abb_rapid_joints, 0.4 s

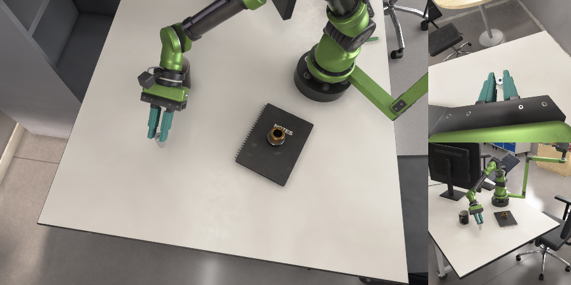R joints 3 33 -27 102 67 65 44, 529 -73 141, 63 46 -63, 60 -80 1, 18. Camera 590 237 777, -23 -31 -92, -81 59 0
MoveAbsJ [3.1,33.3,-26.7,102.1,66.6,65.2,44.1], vmax, fine, tool0;
g_MoveTo 18.2;

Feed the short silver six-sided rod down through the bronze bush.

MoveAbsJ [4.4,21.7,-23.9,117.6,53.4,73.2,30.5], vmax, fine, tool0;
g_MoveTo 9.0;
